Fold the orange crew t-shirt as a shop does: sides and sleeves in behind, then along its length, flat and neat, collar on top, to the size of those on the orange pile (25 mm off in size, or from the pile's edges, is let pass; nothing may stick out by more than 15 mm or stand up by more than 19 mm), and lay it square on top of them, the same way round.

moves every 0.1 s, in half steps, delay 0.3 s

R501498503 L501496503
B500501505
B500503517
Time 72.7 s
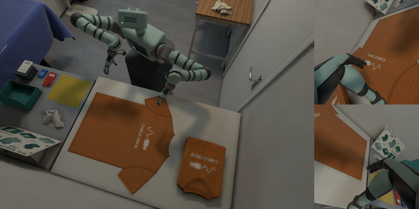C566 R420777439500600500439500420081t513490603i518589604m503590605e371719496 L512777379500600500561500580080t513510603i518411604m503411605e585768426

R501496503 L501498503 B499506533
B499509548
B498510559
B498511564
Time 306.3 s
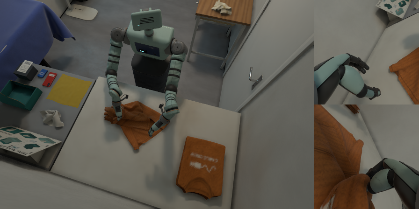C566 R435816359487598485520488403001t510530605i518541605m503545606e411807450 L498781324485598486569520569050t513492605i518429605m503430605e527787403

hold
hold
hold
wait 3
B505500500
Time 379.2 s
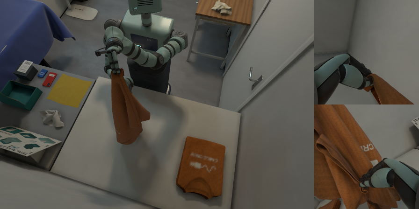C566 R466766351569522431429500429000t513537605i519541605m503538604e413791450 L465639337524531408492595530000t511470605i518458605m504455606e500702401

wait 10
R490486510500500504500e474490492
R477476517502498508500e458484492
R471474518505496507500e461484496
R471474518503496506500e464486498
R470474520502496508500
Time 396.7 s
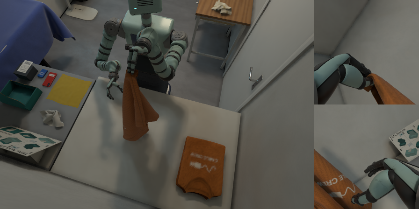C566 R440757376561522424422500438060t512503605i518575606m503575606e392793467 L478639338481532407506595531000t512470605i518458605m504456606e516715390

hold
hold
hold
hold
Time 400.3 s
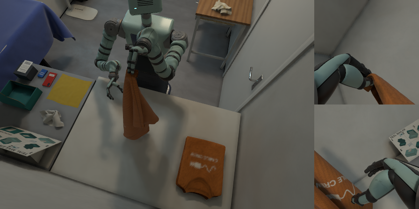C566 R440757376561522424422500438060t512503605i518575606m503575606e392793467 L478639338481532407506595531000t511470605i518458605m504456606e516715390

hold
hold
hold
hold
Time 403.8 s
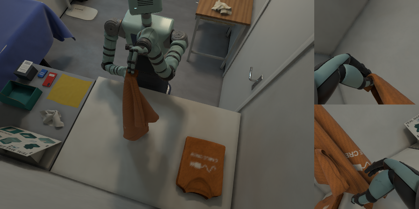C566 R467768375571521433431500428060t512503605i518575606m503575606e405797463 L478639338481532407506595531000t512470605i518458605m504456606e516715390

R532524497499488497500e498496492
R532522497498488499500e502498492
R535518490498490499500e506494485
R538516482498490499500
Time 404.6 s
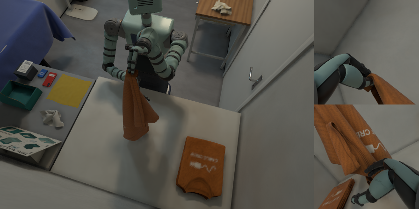C566 R482778371582516445445499417060t512503605i518575606m503575606e407796460 L478639338481532407506595531000t512470605i518458605m504456606e516715390

R521506491500494500500
R507500500
hold
hold
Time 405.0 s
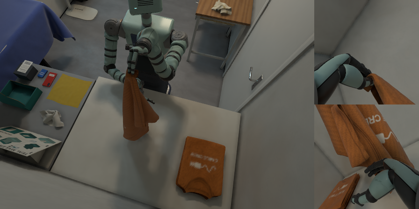C566 R492782366587517453453499412060t512503605i518575606m503575606e411793454 L478639338481532407506595531000t512470605i518458605m504456606e516715390

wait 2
R500496493500502500500e499494490
R497496485500504500500
R497498482500506500500 Li495529481
R496498484500506500500
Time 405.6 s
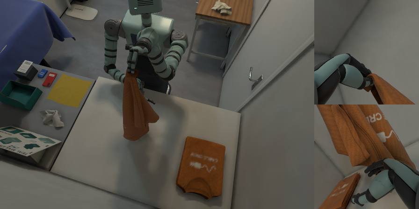C566 R492782366587517454453499412060t512503605i518575606m503575606e412793454 L478639338481532407506595531000t512470605i518458605m504456606e516715390

R497496485500506500500
R498496483500506500500
R497496482500508500500
R497496482500508500500
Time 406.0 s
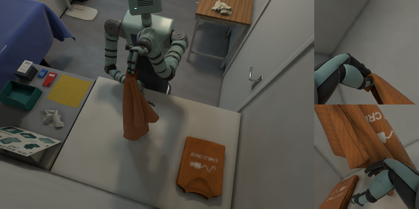C566 R492783362585517451450499413060t512503605i518575606m503575606e413792452 L478639338481532407506595531000t512470605i518458605m504456606e516715390

R498496483500506500500
R497496485500506500500
R496498484500506500500e509492489
R496496484500506500500
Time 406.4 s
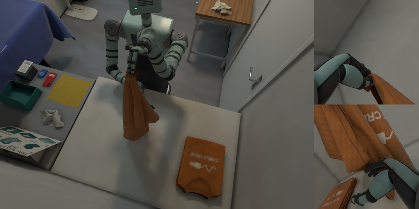C566 R491782357583517446445500416060t512503605i518575606m503575606e417792451 L478639338481532407506595531000t512470605i518458605m504456606e516715390

R497496482500506500500
R498496483500506500500
R498496483500506500500
R497498485500506500500
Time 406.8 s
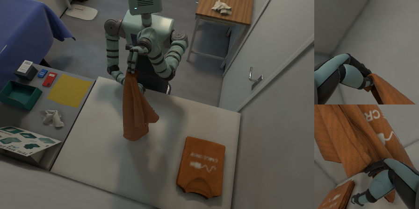C566 R490782353580517443442500419060t512503605i518575606m503575606e419791449 L478639338481532407506595531000t512470605i518458605m504456606e516715390

R498496492500504500500
hold
R498496503
hold
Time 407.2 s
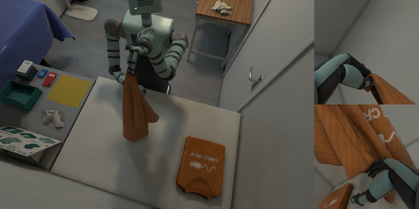C566 R490782348578517439439500421060t512503605i518575606m503575606e423790447 L478639338481532407506595531000t512470605i518458605m504456606e516715390

hold
hold
hold
hold
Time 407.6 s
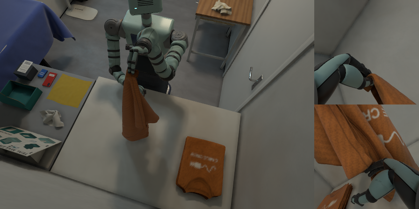C566 R489782348577517439438500422060t512503605i518575606m503575606e423790447 L478639338481532407506595531000t512470605i518458605m504456606e516715390

hold
hold
hold
hold
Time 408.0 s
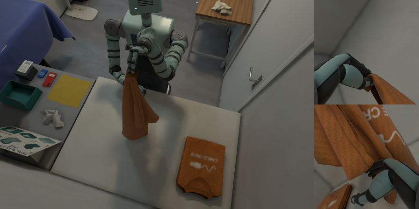C566 R489782348577517439438500422060t512503605i518575606m503575606e423790447 L478639338481532407506595531000t512470605i518458605m504456606e516715390

hold
hold
hold
hold
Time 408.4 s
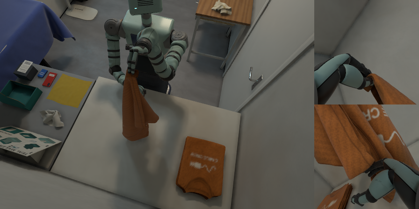C566 R489782348577517439438500422060t512503605i518575606m503575606e423790447 L478639338481532407506595531000t512470605i518458605m504456606e516715390

hold
hold
hold
hold
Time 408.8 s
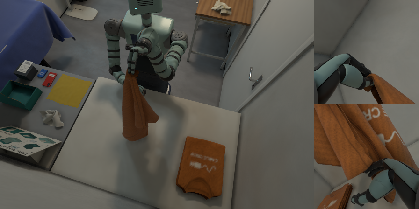C566 R489782348577517439438500422060t512503605i518575606m503575606e423790447 L478639338481532407506595531000t512470605i518458605m504456606e516715390

hold
hold
hold
hold
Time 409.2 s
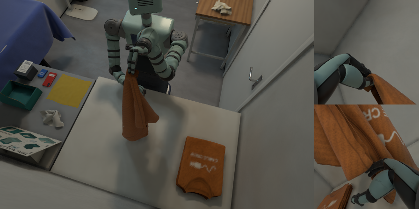C566 R489782348577517439438500422060t512503605i518575606m503575606e423790447 L478639338481532407506595531000t512470605i518458605m504456606e516715390

hold
hold
hold
hold
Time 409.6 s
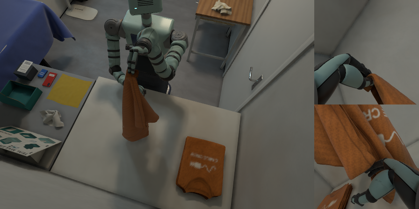C566 R489782348577517439438500422060t512503605i518575606m503575606e423790447 L478639338481532407506595531000t512470605i518458605m504456606e516715390

hold
hold
hold
hold
hold
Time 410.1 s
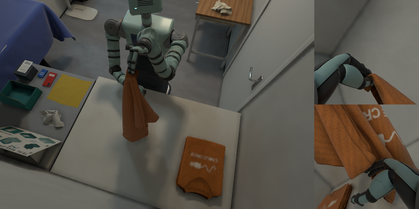C566 R489782348577517439438500422060t512503605i518575606m503575606e423790447 L478639338481532407506595531000t512470605i518458605m504456606e516715390

hold
hold
hold
hold
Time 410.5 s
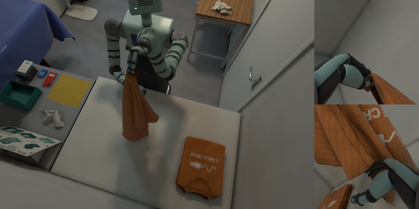C566 R489782348577517439438500422060t512503605i518575606m503575606e423790447 L478639338481532407506595531000t512470605i518458605m504456606e516715390

R499488502
R499478502
R499474502
R501474503e495488488
R501474503e494488487
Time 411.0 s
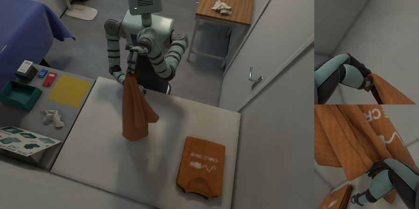C566 R489781348577517439438500422060t512503605i518575606m503575606e423790447 L478639338481532407506595531000t512470605i518458605m504456606e516715390

R499474502
R499476502
R501474503
R501474503
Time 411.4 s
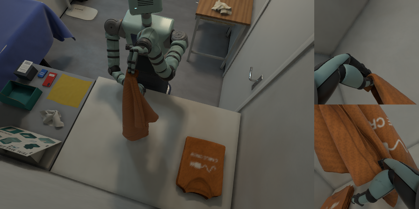C566 R489776347577517439438500422060t512503605i518575606m503575606e422788445 L478639338481532407506595531000t512470605i518458605m504456606e516715390

R499474502
R499474502
R499476502
R501484503
